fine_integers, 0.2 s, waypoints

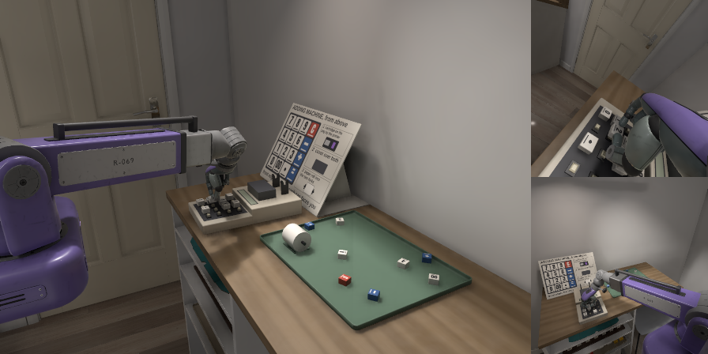R 523 324 61, -10 1 -100, 7 100 1, 0, tips 19 33 104, 19 62 105, 7 32 70, -8 28 64, -17 31 57. Base. Camera 163 -818 558, 40 85 -34, 90 -44 -4
52310,32392,6083,-1092,-30438,-161,0,1878,3254,10419,1868,6167,10495,693,3184,7001,-751,2839,6435,-1704,3121,5676,0,0,0

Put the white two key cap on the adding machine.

52375,32357,5390,-1282,-30510,-309,0,1796,3588,10148,1975,5543,10140,689,3182,6986,-768,2835,6346,-1578,3052,5811,2,-4,-1
